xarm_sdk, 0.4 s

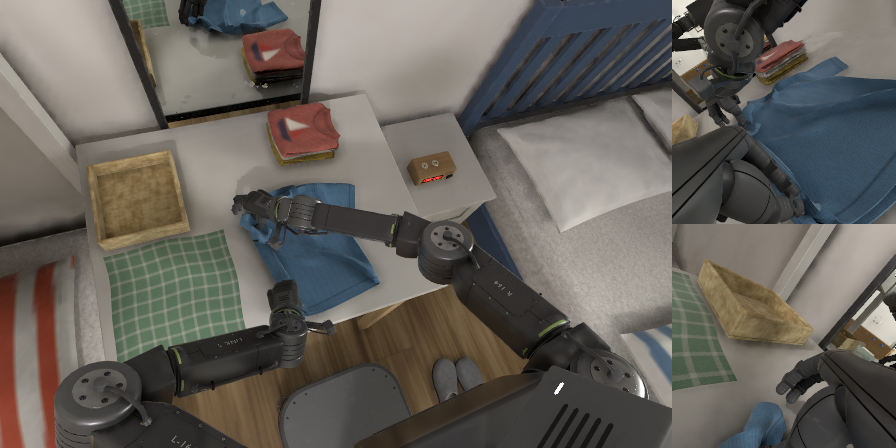R 633 150 826, 10 25 -96, 81 53 23, 48, tips 12 9 105, 20 70 105, 5 70 105, -9 34 56, -18 33 50. L 405 108 844, 2 -20 -98, -99 10 -4, 0, tips 12 -29 105, 14 -41 105, 5 -38 53, -8 -36 47, -18 -35 43. Base. Camera 230 221 1748, 32 -27 -91, -35 -92 15
right.set_servo_cartesian([633.4, 150.4, 825.6, 166.7, -8.6, 125.3])
right.set_gripper_position(505)
right.move_thumb(11.8, 9.4, 104.8)
right.move_index(19.9, 69.7, 105.4)
right.move_middle(5.2, 69.9, 105.1)
right.move_ring(-8.5, 33.7, 55.8)
right.move_little(-18.2, 33.1, 50.4)
left.set_servo_cartesian([404.6, 107.5, 843.7, -177.4, -11.6, -96.5])
left.set_gripper_position(0)
left.move_thumb(12.1, -29.0, 105.3)
left.move_index(14.3, -40.9, 104.8)
left.move_middle(5.4, -37.7, 52.8)
left.move_ring(-8.1, -36.0, 46.8)
left.move_little(-18.3, -35.0, 42.9)
base.move(0.0, 0.0, 0.0)

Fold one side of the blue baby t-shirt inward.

right.set_servo_cartesian([634.7, 150.4, 821.6, 173.9, -11.3, 121.4])
right.set_gripper_position(517)
right.move_thumb(12.8, 7.5, 104.8)
right.move_index(19.9, 69.9, 105.4)
right.move_middle(5.2, 69.4, 105.8)
right.move_ring(-8.6, 33.7, 55.9)
right.move_little(-17.7, 33.4, 50.0)
left.set_servo_cartesian([404.7, 107.5, 843.7, -177.4, -11.6, -96.5])
left.move_thumb(15.1, -52.1, 96.3)
left.move_index(18.6, -20.9, 94.9)
left.move_middle(5.4, -37.5, 53.0)
left.move_ring(-8.2, -36.2, 46.5)
left.move_little(-17.9, -34.2, 43.0)
